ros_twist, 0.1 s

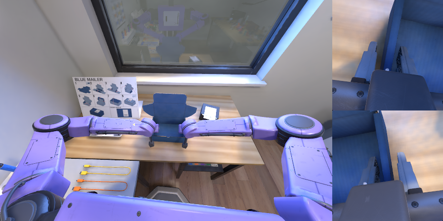R 509 -82 48, 49 1 -87, 4 -100 1, 32. L 501 128 40, 49 2 -87, 4 -100 0, 34. Base. Head 5 50. Camera 130 7 683, 64 6 -77, 9 -100 0

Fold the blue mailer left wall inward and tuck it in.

right_twist: {linear: {x: -0.016, y: -0.004, z: 0.077}, angular: {x: -0.15, y: 0.14, z: 0.69}}
right_gripper: {position: 0.032}
left_twist: {linear: {x: -0.057, y: 0.082, z: 0.194}, angular: {x: -0.11, y: 0.18, z: 0.30}}
left_gripper: {position: 0.034}
cmd_vel: {linear: {x: 0.000, y: 0.000}, angular: {z: 0.00}}
head: {pan: 0.00, tilt: 0.00}
